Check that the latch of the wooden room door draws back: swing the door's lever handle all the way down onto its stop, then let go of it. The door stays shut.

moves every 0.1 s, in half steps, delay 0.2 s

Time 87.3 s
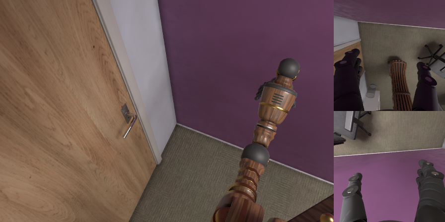C562 R698814372500600499410500543126t500425645i523574647m500574647r477574647e663783298 L590814422500600500590500457126t500576645i523426647m500426647r477426647e556783349

hold
L496502499
L490506499500498502500
R498498500 L482514499501496502500
L469522500501496504500
L454530501500494506500
L440538501502492509500
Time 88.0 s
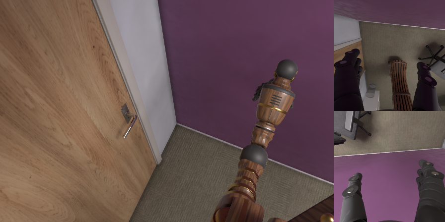C562 R698814372500600499410500543126t500425645i523574647m500574647r477574647e663783298 L588816422498600500591502459126t500576645i523426647m500426647r477426647e555785348

L428546498503490511500
L416552497503488513500
L411552494505488514500
L405550490504488516500
R500498498 L405548486504488517500
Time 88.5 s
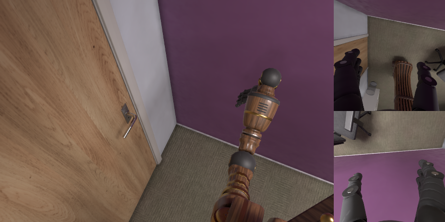C562 R697814372500600499410500543126t500425645i523574647m500574647r477574647e663783298 L566830422487599502594513469126t500576645i523426647m500426647r477426647e542796344

L405544484504490517500
L404540481504492517500
L402538481505492520500
L403534477505492520500
L403528475505492520500
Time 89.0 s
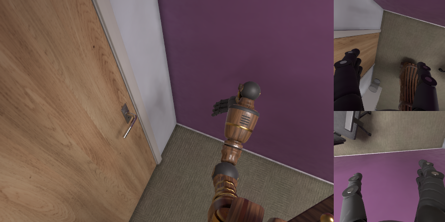C562 R698814372500600499410500543126t500425645i523574647m500574647r477574647e663783298 L539842418471596504593530478126t500576645i523426647m500426647r477426647e527805337

L404524473505494520500
L404520471505496522500
L403514469507496522500
L403510467507498522500
L406506465506500524500
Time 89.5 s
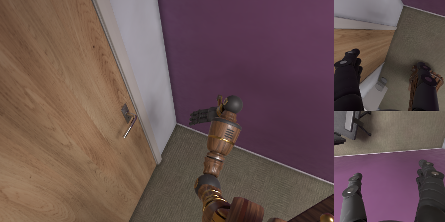C562 R698814372500600499410500543126t500425645i523574647m500574647r477574647e663783298 L515848411454589507587546485126t500576645i523426647m500426647r477426647e513810329

L408500464506500524500
L410494465506502524500
L412490465506504526500
L416484464506504526500
L421478463506506526500
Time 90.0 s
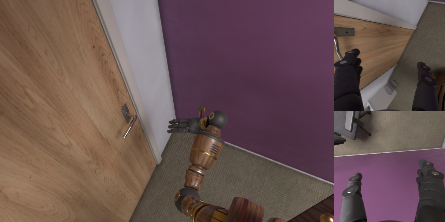C562 R698814372500600499410500543126t500425645i523574647m500574647r477574647e663783298 L489848402436576512575565488126t500576645i523426647m500426647r477426647e494812317

L428474465506510526500
L440474468506510524500
L451474473505510522500
L460474477503510519500
L470478482502508515500
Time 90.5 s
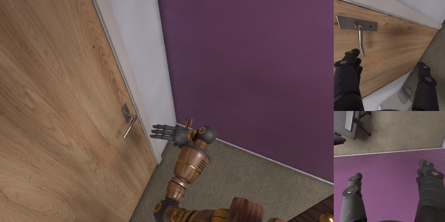C562 R697813372500600499410500543126t500425645i523574647m500574647r477574647e663783298 L468841392421556523555583486126t500576645i523426647m500426647r477426647e472805304

R500500500 L479482486501508513500
L486486490502506509500
L491490494501504504500
hold
L499498498500500502500
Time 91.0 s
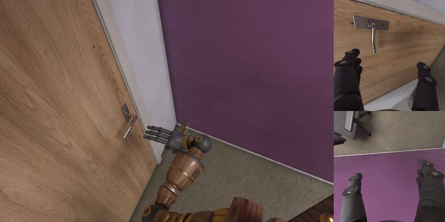C562 R697814372500600499410500543126t500425645i523574647m500574647r477574647e663783298 L462836389417548529545588484126t500576645i523426647m500426647r477426647e464800300

hold
hold
L500500500
L491502504501500502500
L480506507
L461512515502500507500
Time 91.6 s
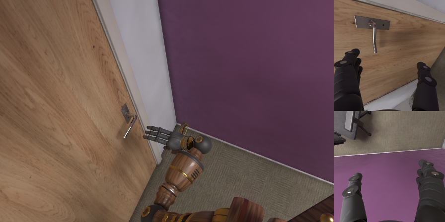C562 R698814372500600499410500543126t500425645i523574647m500574647r477574647e663783298 L462836389417547529544588484126t500576645i523426647m500426647r477426647e464800300

L445516521503500511500
L436520525505502514500
L431522526507502514500
L431526526506500516500
L436526525506500516500
